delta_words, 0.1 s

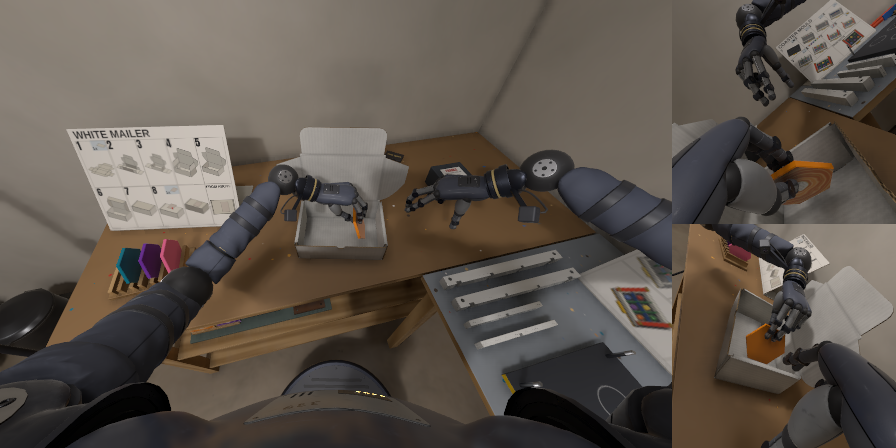R 238 428 362, -19 98 8, -91 -21 35, 96, tips 15 -12 123, 24 106 124, 6 107 125, -10 41 66, -22 39 60. L 56 485 400, 47 88 -1, -88 47 2, 3, tips 15 -37 124, 24 -55 125, 7 -56 125, -10 -43 56, -22 -42 50. Base. Head 1 52. Camera 585, 0 79 62, 100 0 0

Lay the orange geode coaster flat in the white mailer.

R right 0t500501500i500500500m500499500r500500500l500500500 L down 1 tipaway 0 close 3t502482493i498509496m499507497r500500500l501501500 B500500500
